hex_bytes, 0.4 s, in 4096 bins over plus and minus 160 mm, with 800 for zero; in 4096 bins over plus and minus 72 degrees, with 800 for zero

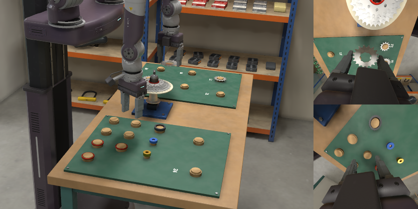R -58 699 1434, 1 100 1, 72 0 -69, 57. L 80 638 1795, 2 100 0, -90 2 44, 75. Base. Camera 793, 2 42 91, 100 -4 0

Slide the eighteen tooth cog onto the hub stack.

4859BF9D680080080064EC5B7DE6908047FE83C51B800800800
